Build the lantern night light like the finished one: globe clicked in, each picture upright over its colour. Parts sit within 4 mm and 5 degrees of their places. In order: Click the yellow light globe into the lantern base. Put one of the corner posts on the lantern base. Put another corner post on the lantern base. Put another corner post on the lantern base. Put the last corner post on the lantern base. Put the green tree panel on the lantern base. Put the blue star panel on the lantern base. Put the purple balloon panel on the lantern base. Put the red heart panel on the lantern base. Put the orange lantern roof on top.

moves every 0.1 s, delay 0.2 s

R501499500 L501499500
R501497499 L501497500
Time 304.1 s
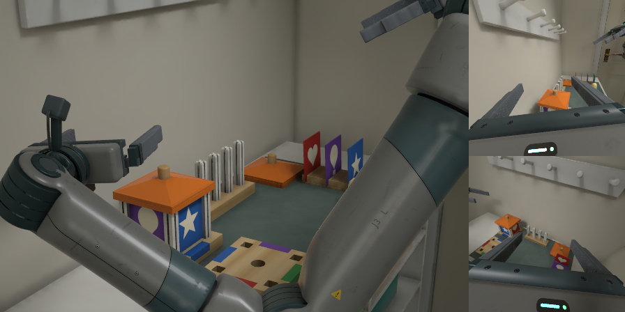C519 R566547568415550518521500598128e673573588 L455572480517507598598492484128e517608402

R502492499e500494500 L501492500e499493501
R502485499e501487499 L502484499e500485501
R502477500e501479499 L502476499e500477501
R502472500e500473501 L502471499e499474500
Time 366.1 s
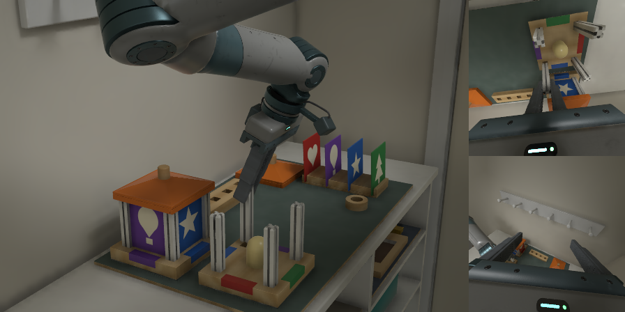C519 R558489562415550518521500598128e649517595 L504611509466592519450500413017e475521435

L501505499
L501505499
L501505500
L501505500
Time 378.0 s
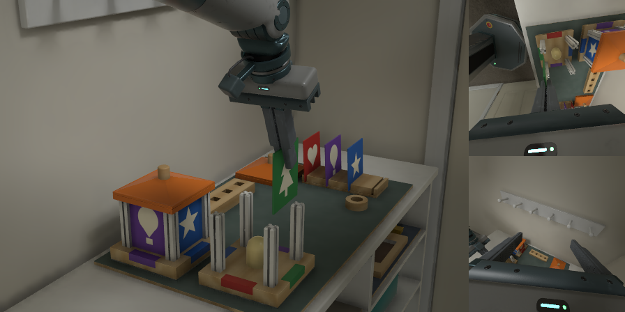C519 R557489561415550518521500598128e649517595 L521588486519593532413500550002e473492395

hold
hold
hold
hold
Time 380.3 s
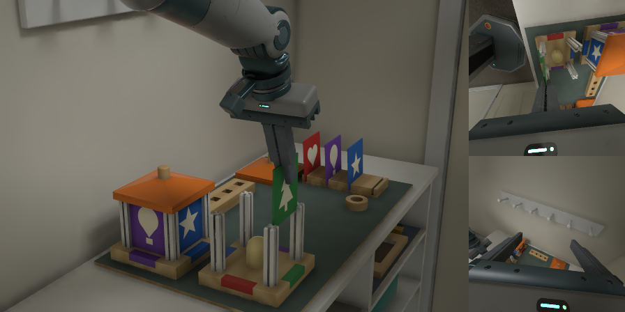C519 R557489561415550518521500598128e649517595 L522593486519593532413500550002e472494398

L502511500
L502519500
L501524500
L501528499
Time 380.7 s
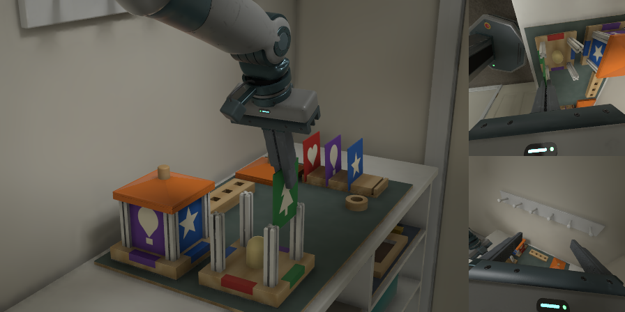C519 R557489561415550518521500598128e649517595 L522596486519593532413500550002e472495398

L502529499
L502529499
L502528500
L501525500
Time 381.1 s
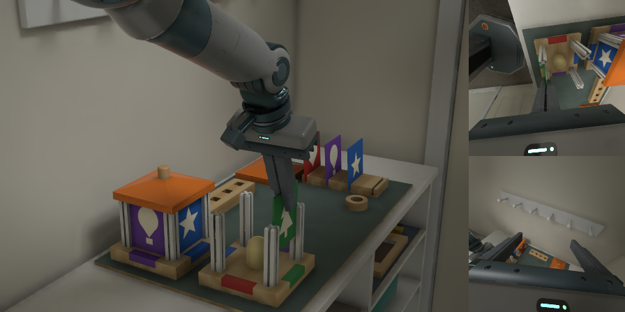C519 R557489561415550518521500598128e649517595 L522607486519593532413501550002e472500401

L501522500e500511512
L501515499e500507510
L501508499
hold
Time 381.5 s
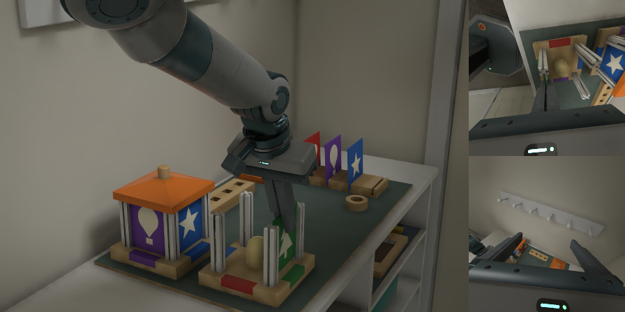C519 R557489561415550518521500598128e649517595 L522616486519593532413500550002e472505405

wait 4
L501500499
hold
hold
L501500499500500500528
hold
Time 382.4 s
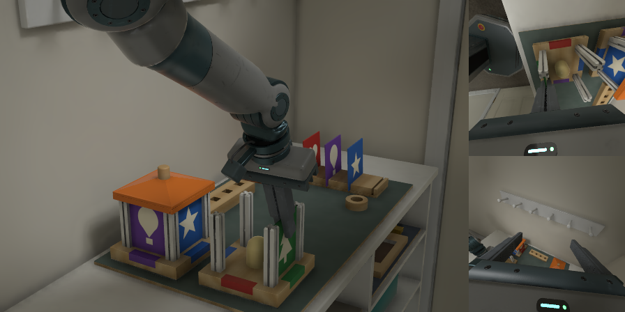C519 R558489561415550518521500598128e649517595 L522617486519593532413500550002e472506406

hold
hold
L502499500
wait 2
L501498500
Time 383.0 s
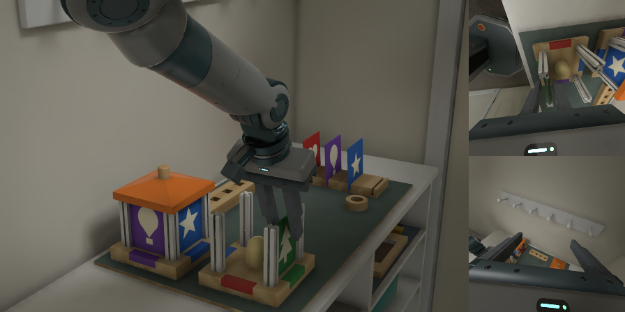C519 R557489561415550518521500598128e649517595 L522618486519593532413500550030e472506406

L500494498
L499489496
L498481493
L496472491
L498469496
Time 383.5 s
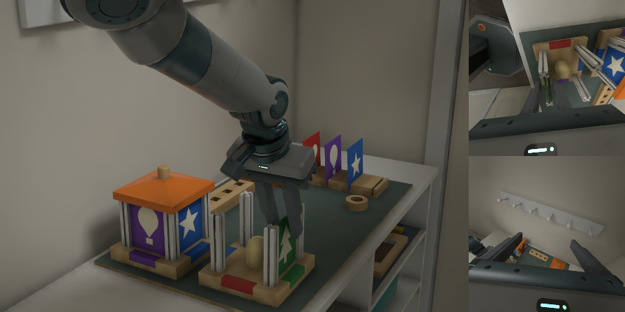C519 R557489561415550518521500598128e649517595 L521615485519593532413500550030e472504403

L503471507
L511477523
L518482540
L523486551500501499500e493503561
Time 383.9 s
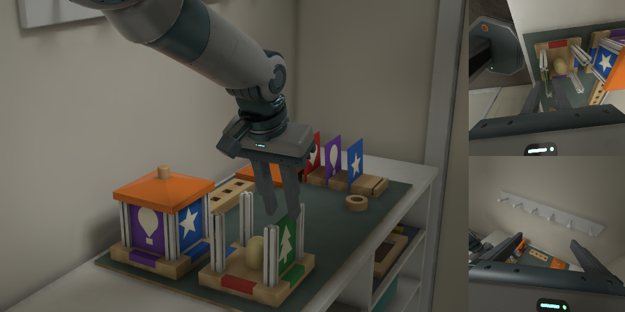C519 R557489561415550518521500598128e649517595 L521606484519593532413500550030e472499400

L525489556e495503568
L526492557e499504570
L527494557500500499500
L527495557500500499500
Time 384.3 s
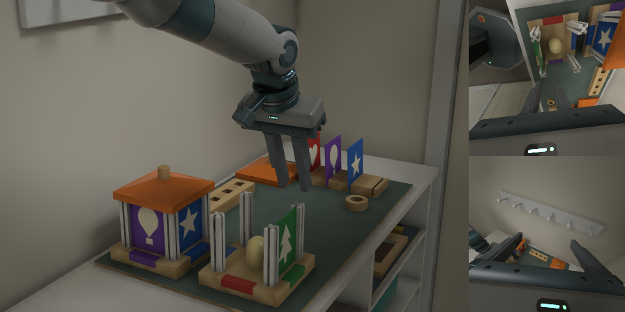C519 R557489562415550518521500598128e649517595 L528601504520593532414501551030e470500424

L527496557
L528498557500501499500
L528499558e518505564
L527500558500500499500e521504562
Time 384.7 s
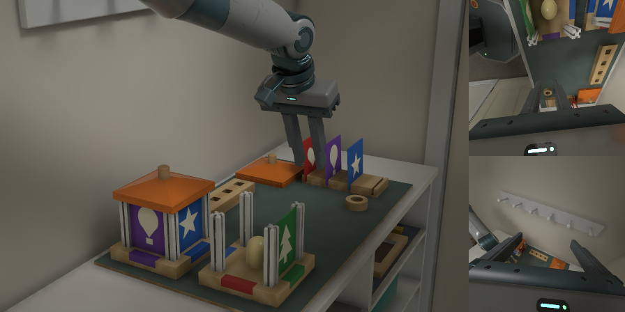C519 R558489561415550518521500598128e649517595 L537599522521593531414502551030e472502443

L527500557500500499500e523504558
L527501557e526504556
L527502556
L526503556500500499500
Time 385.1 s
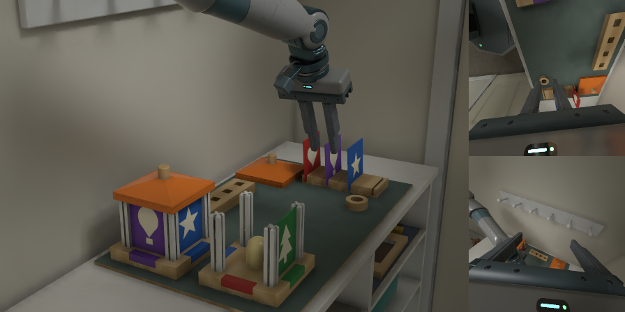C519 R558489562415550518521500598128e649517595 L547600543523593530414504551030e479504465

L527505556
L527507556500501499500
L527510555e540513544
L525512551e540514539
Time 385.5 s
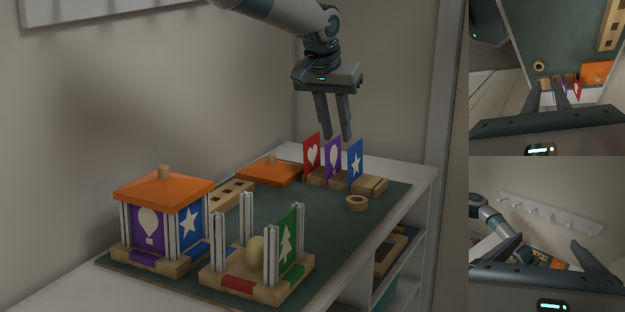C519 R558489562415550518521500598128e649517595 L556601565524593529415506552030e490506484

L523515545e539516533
L517517533e533517525
L511516519501500500500
L504511507
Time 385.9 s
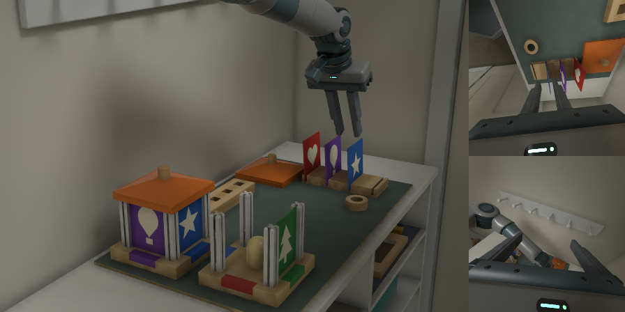C519 R558489562415550518521500598128e649517595 L566606584525593529415507553030e504511499

hold
L500501498
hold
hold
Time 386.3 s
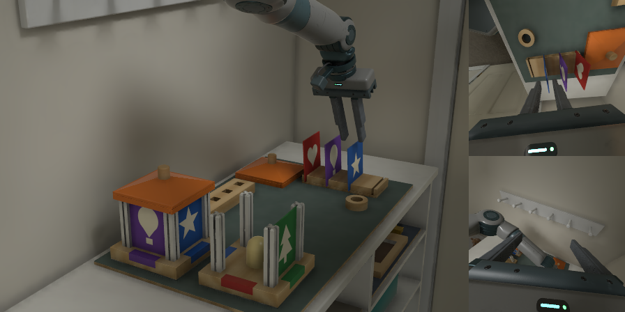C519 R558489562415550518521500598128e649517595 L568610589525592529415507553030e510515503

hold
L500499499
L500500499
L501505501
L503512502500499499500
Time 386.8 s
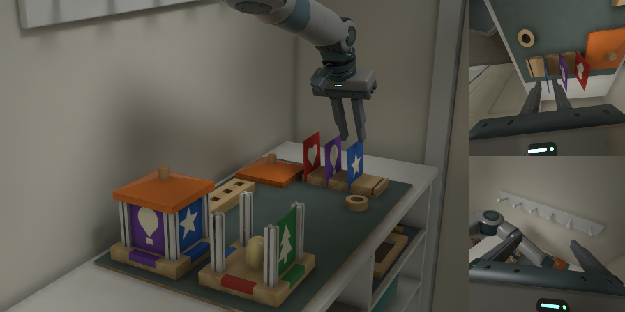C519 R558489562415550518521500598128e649517595 L568611589525592529415506553030e510515503

L505519505
L506523506
L506522506500500500500
L506517505
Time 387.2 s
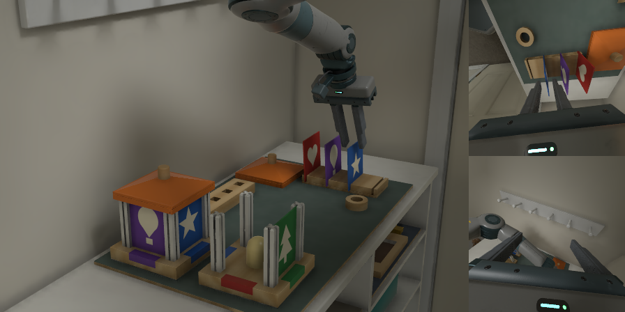C519 R558489562415550518521500598128e649517595 L570616591526592529415507552030e512518503

L503510502
L502504500
L500501499
hold
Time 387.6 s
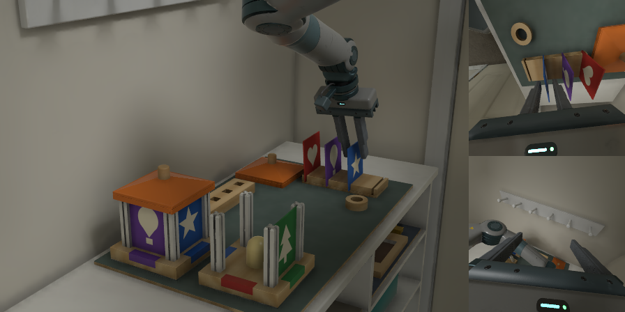C519 R558489562415550518521500598128e649517595 L571622593526592529415507552030e517524505

hold
L500499499500500500470
hold
hold
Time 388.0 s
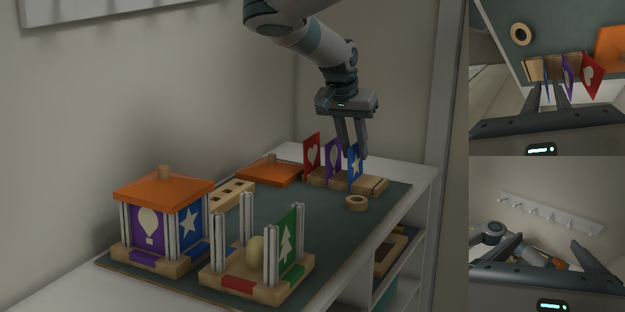C519 R558489562415550518521500598128e649517595 L571622593526592529415507552030e518524505

L500499498
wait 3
L500498498
L500496499
L500492499
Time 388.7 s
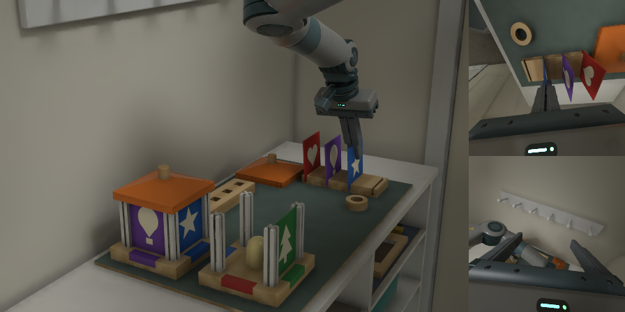C519 R558489562415550518521500598128e649517595 L571622593526592529415507552002e518524505

L499486499e497490502
L498478498
L495470495
L488463486
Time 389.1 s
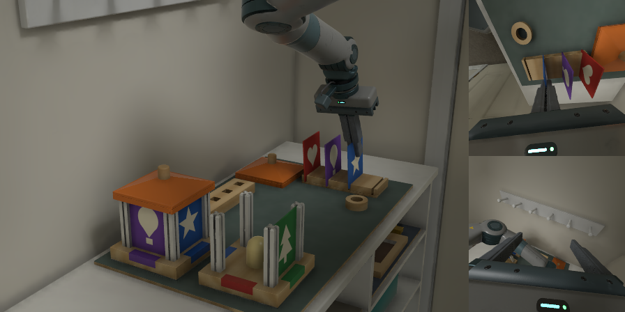C519 R558489562415550518521500598128e649517595 L571620593526592529415507552002e517522505

L480459474
L472460463501500501500e457471472
L467464456e455470466
L464470451e456472461
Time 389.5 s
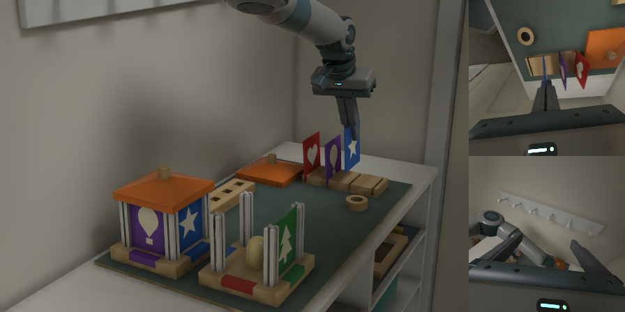C519 R558489562415550518521500598128e649517595 L566606588525592529415506552002e504511499

L463474449
L463477448500500501500
L463479448
L462481447
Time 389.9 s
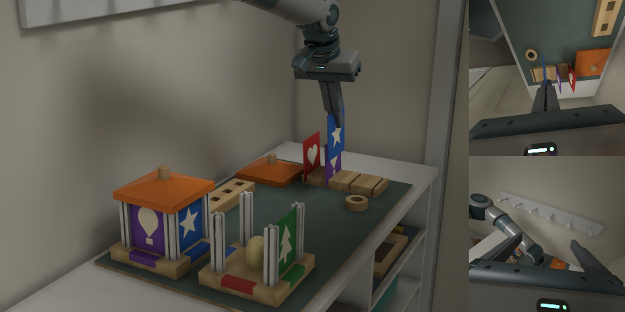C519 R558489562415550518521500598128e649517595 L555597573524592531415505552002e492503488

L462483447500500501500e470483446
L462485446
L462485447500499501500
L462487446
